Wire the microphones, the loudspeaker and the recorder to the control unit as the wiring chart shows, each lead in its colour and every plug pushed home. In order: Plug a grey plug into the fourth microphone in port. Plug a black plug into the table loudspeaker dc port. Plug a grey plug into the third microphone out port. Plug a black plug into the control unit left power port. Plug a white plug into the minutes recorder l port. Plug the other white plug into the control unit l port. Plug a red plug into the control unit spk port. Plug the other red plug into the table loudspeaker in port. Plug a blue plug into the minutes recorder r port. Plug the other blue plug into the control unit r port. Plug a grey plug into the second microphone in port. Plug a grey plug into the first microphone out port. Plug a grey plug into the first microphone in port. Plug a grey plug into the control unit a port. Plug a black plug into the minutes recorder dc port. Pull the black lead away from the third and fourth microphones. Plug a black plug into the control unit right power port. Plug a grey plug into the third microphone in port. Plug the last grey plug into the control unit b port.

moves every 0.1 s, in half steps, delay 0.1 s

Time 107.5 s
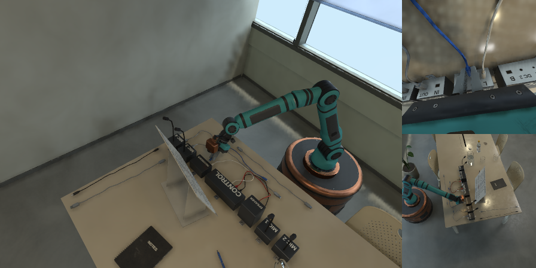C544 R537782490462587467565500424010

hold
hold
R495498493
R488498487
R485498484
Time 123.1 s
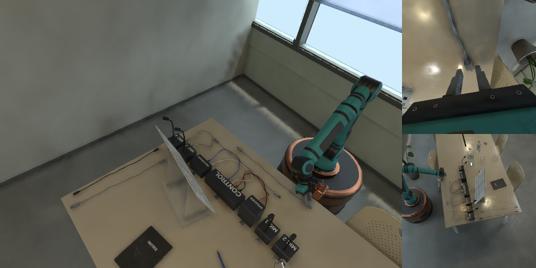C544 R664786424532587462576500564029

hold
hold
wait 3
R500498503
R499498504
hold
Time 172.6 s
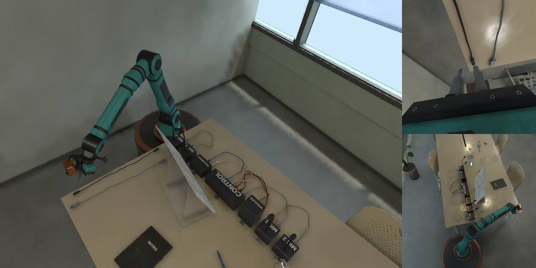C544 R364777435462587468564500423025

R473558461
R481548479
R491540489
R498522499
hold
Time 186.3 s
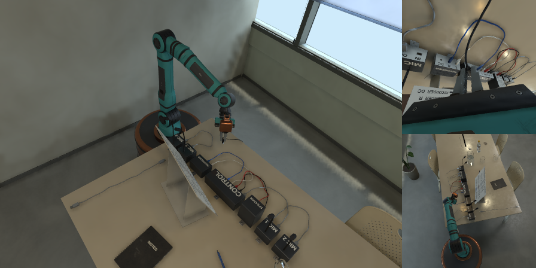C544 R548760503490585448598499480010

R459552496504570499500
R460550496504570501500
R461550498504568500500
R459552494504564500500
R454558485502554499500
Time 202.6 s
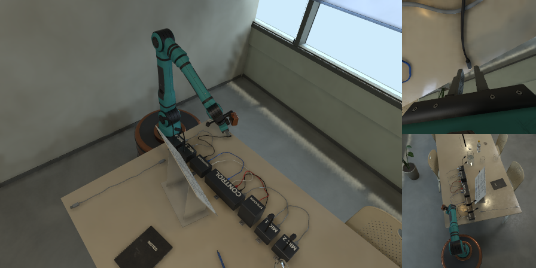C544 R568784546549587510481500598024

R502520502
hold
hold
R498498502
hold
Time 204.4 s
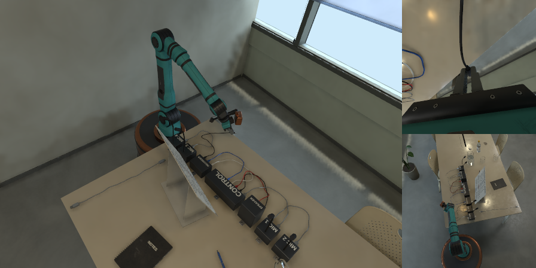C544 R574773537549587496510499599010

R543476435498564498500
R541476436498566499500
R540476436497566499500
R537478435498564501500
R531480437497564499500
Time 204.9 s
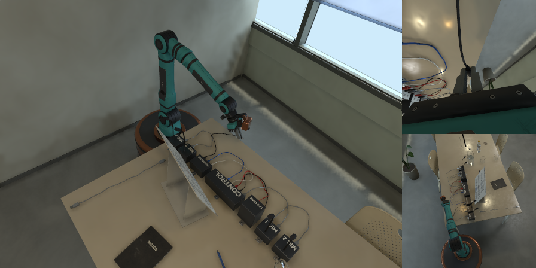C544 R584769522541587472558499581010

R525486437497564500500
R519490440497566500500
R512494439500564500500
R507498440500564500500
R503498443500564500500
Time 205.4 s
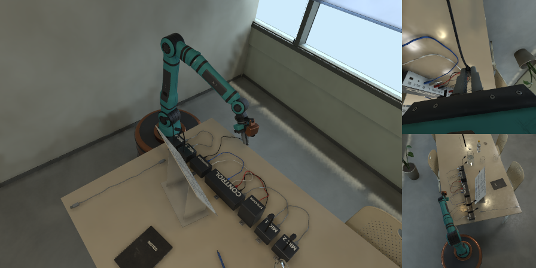C544 R589766507522587455591499543010

R503500445497566501500
R502500444498566501500
R502500443500564502500
R502500444500564502500
R501500446500564502500
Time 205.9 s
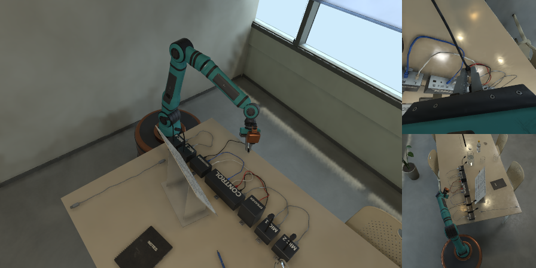C544 R590767494496587450600500492010

R495502446498564500500
R485506444500564500500
R454514440500562500500
R422522437500560500500
R393528438500550500500
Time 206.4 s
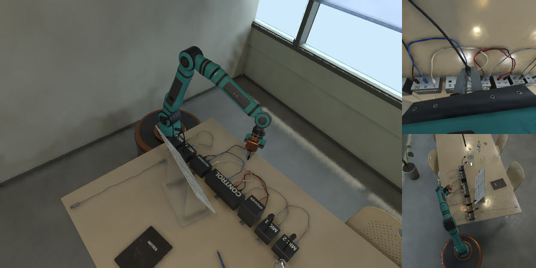C544 R585769480473587459583500444010

R384532444500540503500
R393538450500528503500
R411542455499518501500
R436542463500510500500
R456536472
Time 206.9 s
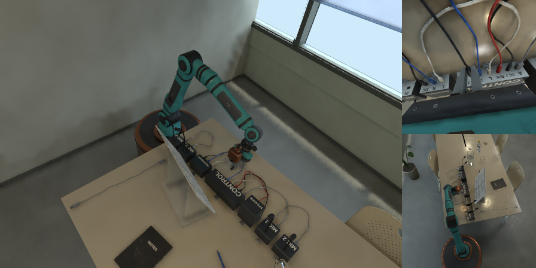C544 R561779467462587468565500424010

R476522485
hold
hold
hold
R487498491
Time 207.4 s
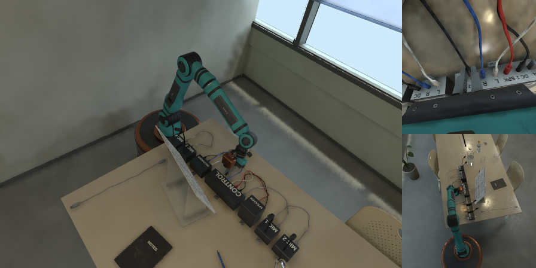C544 R558782465462587468565500424010

R474498481
R471498478
R479496485
R483496489
R485496490
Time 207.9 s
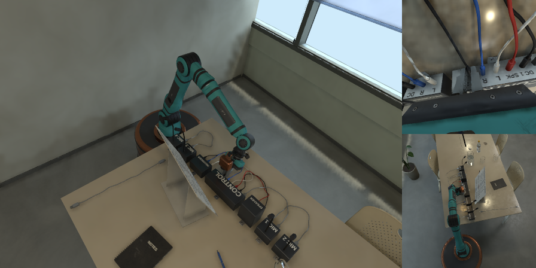C544 R554783461462587468565500424010

R482496487
R482496487
R485496487
hold
R495496496
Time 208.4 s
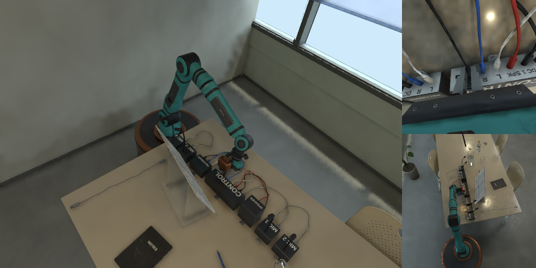C544 R553782460463588469565501424010

R498496499
R499496502
hold
hold
R499496502500500500500
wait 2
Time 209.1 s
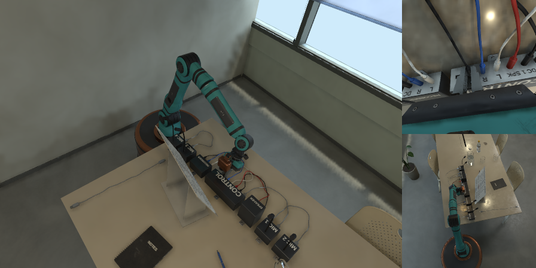C544 R553782460462587469565501424010

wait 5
R499496502500500500512
hold
hold
hold
R499490504
R498460512497500500500
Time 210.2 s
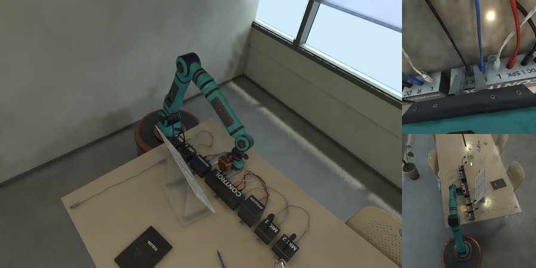C544 R553782460462587469565501424022

R497430529
R493418570
R489428606
R481442631
R469450634
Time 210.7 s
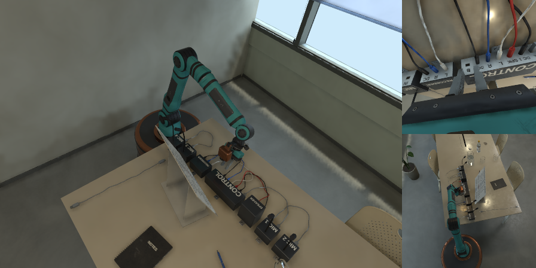C544 R551767477462587467565499424022

R448460632
R429470626503500500500
R411480619504500498500
R404486612
R398490610503500497500
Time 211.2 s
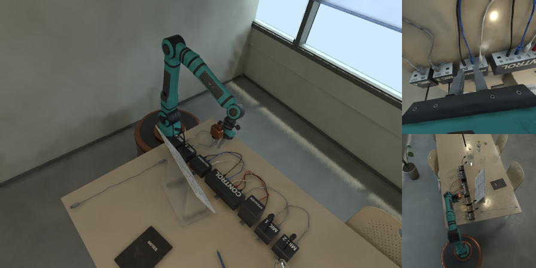C544 R536761505463587468565500424022

R396490608504500495500
R396490608
R396490608504502498500
R397492607504502498500
R396492606
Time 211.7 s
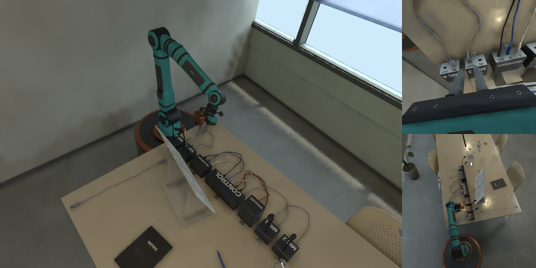C544 R514760527465589470565500424022

R390492601503500497500
R385490591
R375490572504500498500
R372492551
R380494520
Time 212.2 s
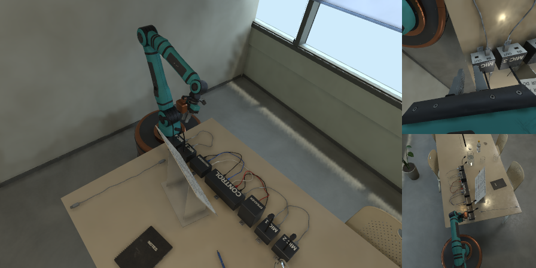C544 R488758548467590472565500424022

R392494497500500500500
R402494476500500500500
R408496463
R414498450
R413498438
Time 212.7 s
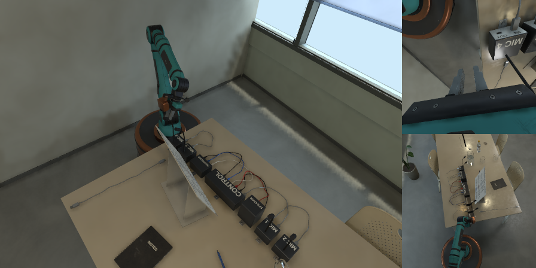C544 R462758544469591473565500424022

R411498429
R408498420
R404498409
R399500400
R397502393
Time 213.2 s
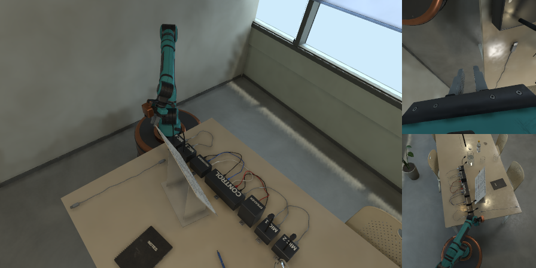C544 R443758528469591473565500424022

R398506388499502504500
R402510384
R406512380497502503500
R411514377497502503500
R416514376496502505500
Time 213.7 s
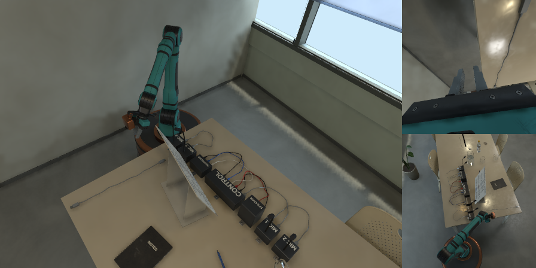C544 R421760502468591473564500423022

R421516374
R425518372496502505500
R427520369
R427520369496502505500
R426520369496502505500
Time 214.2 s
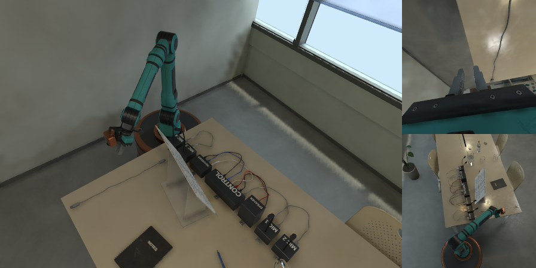C544 R403764474465590472563500422022

R426520370496502505500
R425520370495502503500
R428520370495502503500
R429520371
R430520373498502503500
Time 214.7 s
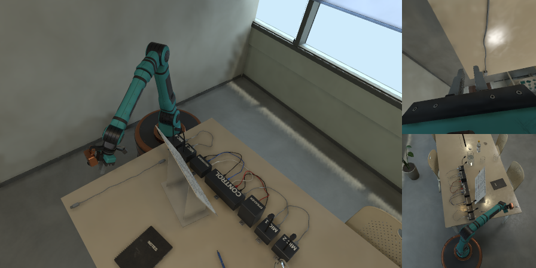C544 R384770441463588471562500421022

R433518381496502505500
R441516393
R455510414
R466508436
R481504463
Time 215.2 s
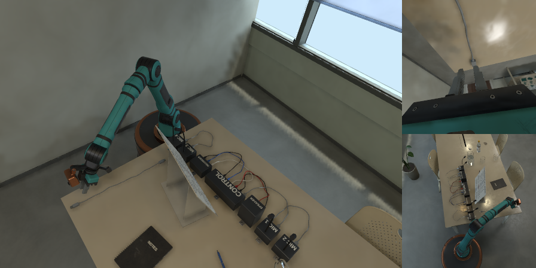C544 R372773420461587470561500421022

R492500484
hold
hold
hold
R490522490499502502507
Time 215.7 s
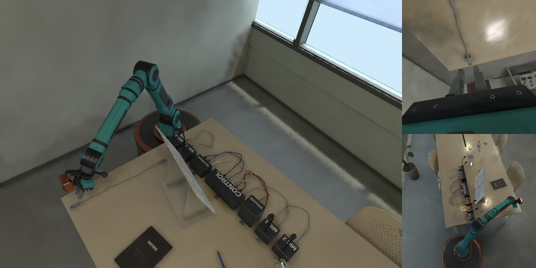C544 R370774417461587470561500421022

R481544482
R474560478500504500500
R476556482
R483544490
R491534496
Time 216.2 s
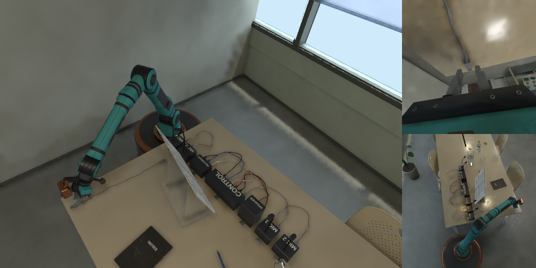C544 R365786412460587471559500420029

R497518500
R502508501
hold
hold
hold
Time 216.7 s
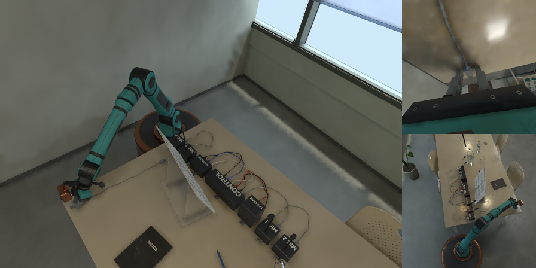C544 R365789412460587470559500420029

hold
hold
R503494502
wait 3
R500498503500500500471
hold
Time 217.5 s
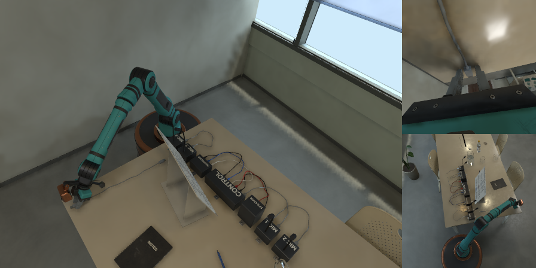C544 R365788412460587470559500420015

hold
R502496501
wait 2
R503460502
R505422506499500502500
R518382516498498503500
R531370528498498503500
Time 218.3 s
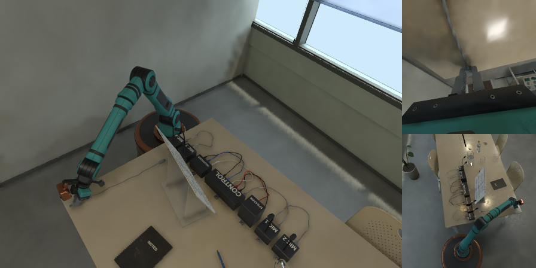C544 R366780413460587470560500420015

R545366536496496505500
R551366541496496505500
R554370544496494505500
R556370546496494505500
R555372546496494505500
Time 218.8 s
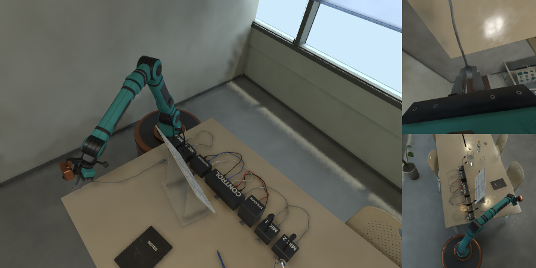C544 R376750421458584466562500422015

R556370548496494505500
R559372548496494505500
R560372550495494506500
R560374549495492506500
R563376550495492506500
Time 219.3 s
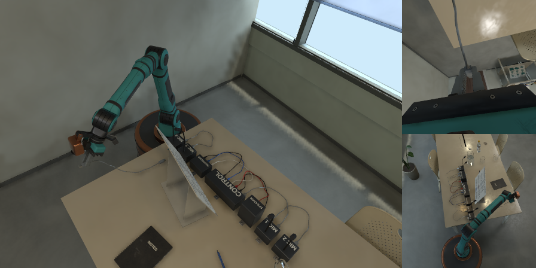C544 R389721432456581461566500425015

R564376552495492506500
R564378554495492506500
R565376553494490506500
R562380552496490504500
R558390547496492504500
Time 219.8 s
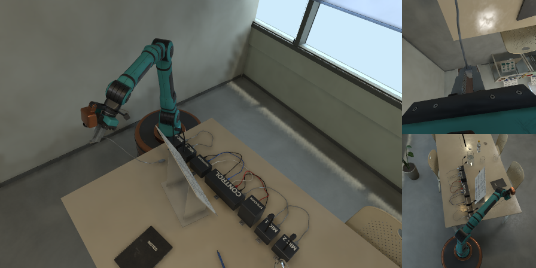C544 R404693444455577455571500430015

R550404541494494503500
R541424532494494503500
R530442527
R516466515499498501500
hold
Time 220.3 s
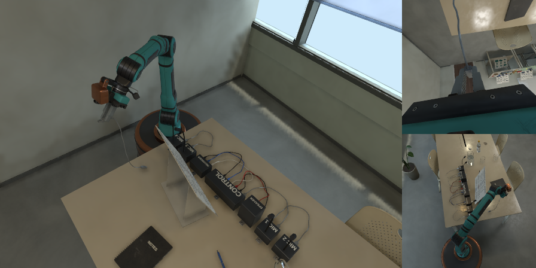C544 R413675452456574450575500433015

hold
hold
hold
R501496504
R504494507500498500500
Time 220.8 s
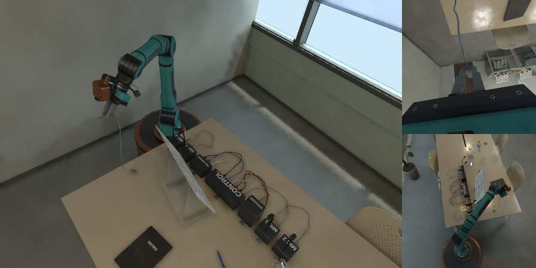C544 R414674452456574450575500433015

R505490512500496500500
R506486516500494500500
R507482520498492501500
R511478528498490501500
R514472535498486501500
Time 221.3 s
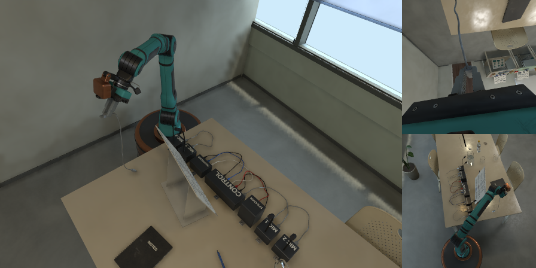C544 R415671455458574448578500437015

R519464546498484501500
R521458554498480501500
R526450563497476500500
R529444572497472499500
R537440583496468500500
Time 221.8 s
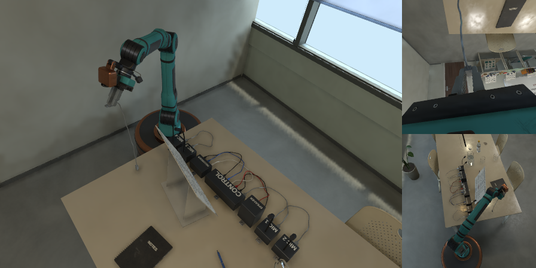C544 R419663466465573441586500449015

R545438589497464502500
R554438596496462502500
R561442598498462501500
R571446602497460499500
R579450605498458499500
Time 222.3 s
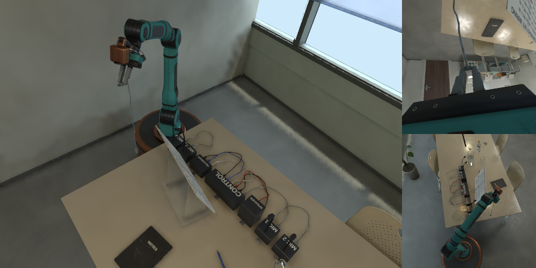C544 R433648489485571431598500479015

R586456604498458500500
R592462604498458500500
R600470603500458500500
R607476603500460498500
R613484600500460498500
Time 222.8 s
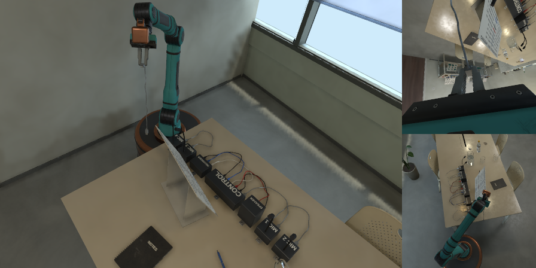C544 R454640512508569429599501512015

R617490597500460498500
R622496589500460498500
R627500579500462498500
R622504565501466498500
R615504552501470498500
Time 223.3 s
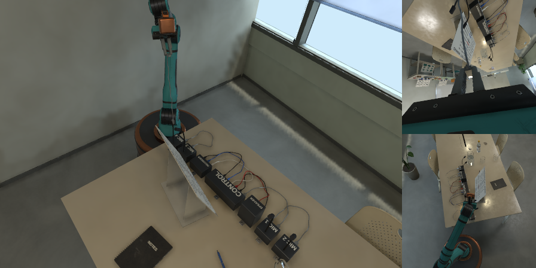C544 R479639530527569433593501538015

R609504539501474498500
R607508526501476498500
R610510516502478496500
R615512505502480497500
R621514492501482498500
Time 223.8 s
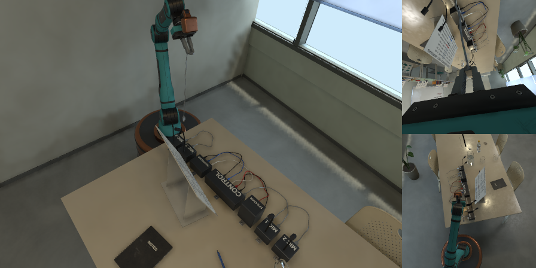C544 R504641538539569439584501555015

R627516477499482497500
R629518465500484497500
R630522451500488497500
R630522438498490499500
R628524427
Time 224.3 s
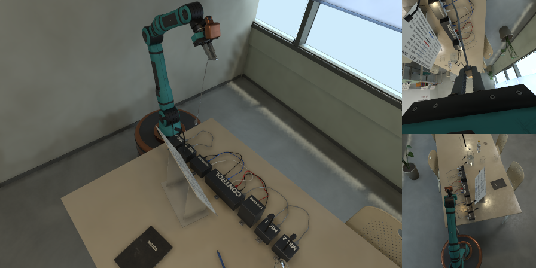C544 R536646530547569445576500565015

R624524420498496499500
R620524414500496497500
R616522413
R614524411497498497500
R613524414
